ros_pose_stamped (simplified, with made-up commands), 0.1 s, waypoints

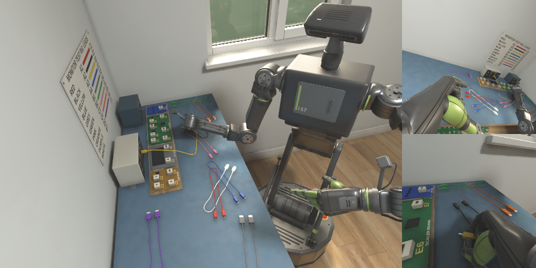R 143 -659 -3, 6 -52 -85, -99 -14 1, 2, tips 18 34 106, 19 58 109, 7 44 74, -10 41 65, -21 39 59. L 448 82 288, -49 -71 -50, -82 57 0, 72, tips 15 12 123, 15 -106 124, 6 -43 75, -10 -40 66, -22 -39 60. Base. Camera 976 112 898, -60 -47 -65, -56 83 -9
right_pose: {position: {x: 0.1432, y: -0.6589, z: -0.0030}, orientation: {x: 0.727, y: -0.631, z: 0.200, w: 0.182}}
right_gripper: {position: 0.0024}
right_thumb: {thumb_x: 0.0179, thumb_y: 0.0336, thumb_z: 0.1065}
right_index: {index_x: 0.0186, index_y: 0.0582, index_z: 0.1086}
right_middle: {middle_x: 0.0066, middle_y: 0.0438, middle_z: 0.0736}
right_ring: {ring_x: -0.0098, ring_y: 0.0406, ring_z: 0.0654}
right_little: {little_x: -0.0212, little_y: 0.0392, little_z: 0.0595}
left_pose: {position: {x: 0.4480, y: 0.0823, z: 0.2882}, orientation: {x: 0.403, y: -0.767, z: 0.234, w: 0.441}}
left_gripper: {position: 0.0718}
left_thumb: {thumb_x: 0.0151, thumb_y: 0.0123, thumb_z: 0.1230}
left_index: {index_x: 0.0153, index_y: -0.1055, index_z: 0.1238}
left_middle: {middle_x: 0.0061, middle_y: -0.0435, middle_z: 0.0747}
left_ring: {ring_x: -0.0099, ring_y: -0.0403, ring_z: 0.0663}
left_little: {little_x: -0.0217, little_y: -0.0392, little_z: 0.0601}
base: {forward: 0.0000, left: 0.0000, turn_left: 0.000}

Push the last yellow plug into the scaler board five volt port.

right_pose: {position: {x: 0.1437, y: -0.6587, z: -0.0041}, orientation: {x: 0.724, y: -0.634, z: 0.199, w: 0.182}}
right_gripper: {position: 0.0001}
right_thumb: {thumb_x: 0.0189, thumb_y: 0.0478, thumb_z: 0.0981}
right_index: {index_x: 0.0217, index_y: 0.0426, index_z: 0.0991}
right_middle: {middle_x: 0.0066, middle_y: 0.0438, middle_z: 0.0706}
right_ring: {ring_x: -0.0098, ring_y: 0.0406, ring_z: 0.0624}
right_little: {little_x: -0.0207, little_y: 0.0392, little_z: 0.0564}
left_pose: {position: {x: 0.4483, y: 0.0817, z: 0.2881}, orientation: {x: 0.403, y: -0.767, z: 0.234, w: 0.441}}
left_gripper: {position: 0.0719}
left_thumb: {thumb_x: 0.0151, thumb_y: 0.0120, thumb_z: 0.1231}
left_index: {index_x: 0.0163, index_y: -0.1056, index_z: 0.1242}
left_middle: {middle_x: 0.0060, middle_y: -0.0434, middle_z: 0.0750}
left_ring: {ring_x: -0.0098, ring_y: -0.0405, ring_z: 0.0665}
left_little: {little_x: -0.0214, little_y: -0.0396, little_z: 0.0604}
base: {forward: 0.0003, left: 0.0003, turn_left: 0.001}
